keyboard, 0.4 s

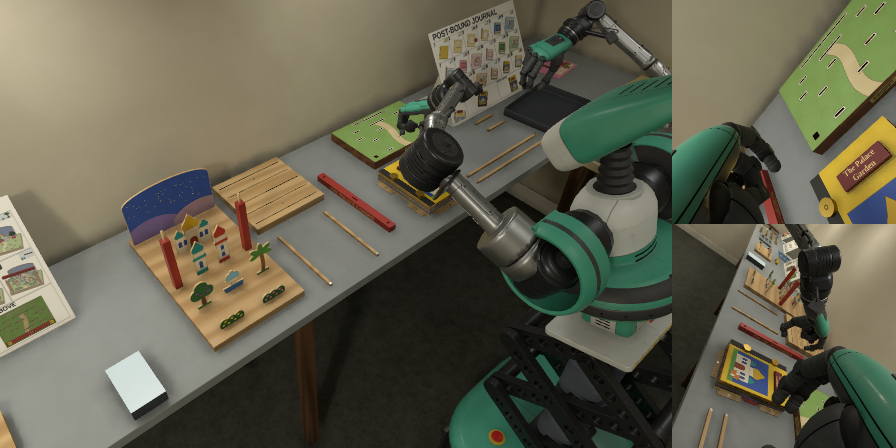R 524 732 1316, -22 97 -11, -87 -25 -43, 35, tips 15 22 124, 24 72 125, 6 72 125, -10 40 66, -21 39 60. L 198 833 1217, -18 97 -15, 62 0 -78, 40, tips 15 -9 115, 15 -84 117, 6 -43 74, -10 -40 66, -21 -39 59. Base. Camera 992, 0 68 73, 100 0 0

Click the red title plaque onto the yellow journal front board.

L> r7 s4 x1
